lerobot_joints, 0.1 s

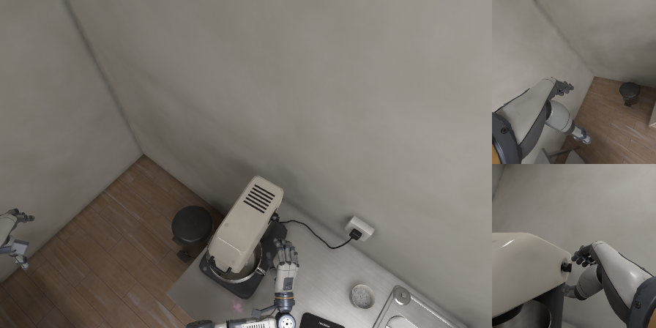R joints 9 32 99 57 92 -83 -68, 283 -631 1194, 95 3 -31, 29 -44 85, 56, tips 15 12 124, 21 82 126, 4 82 125, -12 83 122, -27 85 109. L joints 144 17 -91 89 106 -94 73, 384 -13 1500, 0 0 -100, -100 0 0, 96, tips 15 12 123, 21 -106 124, 4 -106 125, -13 -107 122, -28 -104 102. Torso joints 805. Camera 29 -462 2289, 47 -13 -87, -26 -97 1
{"right_j1.pos": 9.4, "right_j2.pos": 32.4, "right_j3.pos": 98.6, "right_j4.pos": 56.6, "right_j5.pos": 91.7, "right_j6.pos": -83.4, "right_j7.pos": -68.2, "right_grip.pos": 58, "right_thumb_x.pos": 14.8, "right_thumb_y.pos": 11.7, "right_thumb_z.pos": 124.2, "right_index_x.pos": 20.7, "right_index_y.pos": 82.4, "right_index_z.pos": 125.5, "right_middle_x.pos": 4.3, "right_middle_y.pos": 82.3, "right_middle_z.pos": 125.0, "right_ring_x.pos": -12.0, "right_ring_y.pos": 83.1, "right_ring_z.pos": 121.8, "right_little_x.pos": -27.4, "right_little_y.pos": 85.2, "right_little_z.pos": 109.0, "left_j1.pos": 143.7, "left_j2.pos": 16.8, "left_j3.pos": -91.1, "left_j4.pos": 88.8, "left_j5.pos": 105.9, "left_j6.pos": -94.0, "left_j7.pos": 72.6, "left_grip.pos": 100, "left_thumb_x.pos": 15.0, "left_thumb_y.pos": 11.9, "left_thumb_z.pos": 123.1, "left_index_x.pos": 21.1, "left_index_y.pos": -105.6, "left_index_z.pos": 124.2, "left_middle_x.pos": 4.0, "left_middle_y.pos": -106.2, "left_middle_z.pos": 125.3, "left_ring_x.pos": -12.6, "left_ring_y.pos": -106.9, "left_ring_z.pos": 121.5, "left_little_x.pos": -28.2, "left_little_y.pos": -104.3, "left_little_z.pos": 102.2, "t1.pos": 805.2}

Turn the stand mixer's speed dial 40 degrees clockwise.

{"right_j1.pos": 12.3, "right_j2.pos": 40.0, "right_j3.pos": 93.3, "right_j4.pos": 46.1, "right_j5.pos": 87.6, "right_j6.pos": -77.8, "right_j7.pos": -66.7, "right_grip.pos": 58, "right_thumb_x.pos": 14.8, "right_thumb_y.pos": 11.6, "right_thumb_z.pos": 124.2, "right_index_x.pos": 21.3, "right_index_y.pos": 82.9, "right_index_z.pos": 125.3, "right_middle_x.pos": 4.3, "right_middle_y.pos": 82.6, "right_middle_z.pos": 125.0, "right_ring_x.pos": -11.9, "right_ring_y.pos": 83.6, "right_ring_z.pos": 121.2, "right_little_x.pos": -27.6, "right_little_y.pos": 84.7, "right_little_z.pos": 109.2, "left_j1.pos": 143.7, "left_j2.pos": 16.7, "left_j3.pos": -91.1, "left_j4.pos": 88.8, "left_j5.pos": 105.9, "left_j6.pos": -94.0, "left_j7.pos": 72.6, "left_grip.pos": 100, "left_thumb_x.pos": 15.0, "left_thumb_y.pos": 11.9, "left_thumb_z.pos": 123.1, "left_index_x.pos": 21.1, "left_index_y.pos": -105.6, "left_index_z.pos": 124.2, "left_middle_x.pos": 4.0, "left_middle_y.pos": -106.2, "left_middle_z.pos": 125.3, "left_ring_x.pos": -12.6, "left_ring_y.pos": -106.9, "left_ring_z.pos": 121.5, "left_little_x.pos": -28.2, "left_little_y.pos": -104.3, "left_little_z.pos": 102.2, "t1.pos": 805.2}
